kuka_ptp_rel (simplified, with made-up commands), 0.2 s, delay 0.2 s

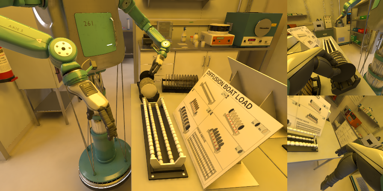R joints 85 56 -113 106 36 -48 79, 487 -274 212, 0 0 -100, 100 0 0, 96, tips 15 -12 123, 21 106 124, 4 106 125. L joints -34 58 1 102 115 -55 -53, 207 307 138, -33 -49 -81, -77 64 -7, 0, tips 15 -39 124, 21 -53 125, 4 -54 125. Torso joints 519. Base. Camera 818 -456 517, -57 65 -50, 75 66 1

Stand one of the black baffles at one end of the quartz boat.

R: PTP_REL {A1 0.05, A2 -0.03, A3 0.01, A4 0.05, A5 0.04, A6 -0.09, A7 0.00}
L: PTP_REL {A1 -2.22, A2 3.66, A3 4.87, A4 3.35, A5 3.85, A6 -0.81, A7 5.16}
